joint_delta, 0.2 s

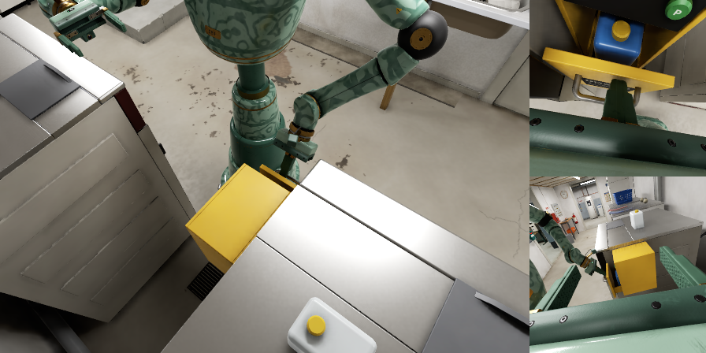R joints 14 25 -7 108 -99 87 -86, 400 -106 1330, 9 99 -7, 100 -9 -1, 110. L joints -1 67 -62 112 -5 -49 -75, 283 348 997, 60 0 -80, 0 -100 0, 0. Torso joints 628. Camera 680 640 1774, -39 -36 -85, -61 79 -5

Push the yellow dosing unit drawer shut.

R501500499499500500499500 L552482497469555515447500
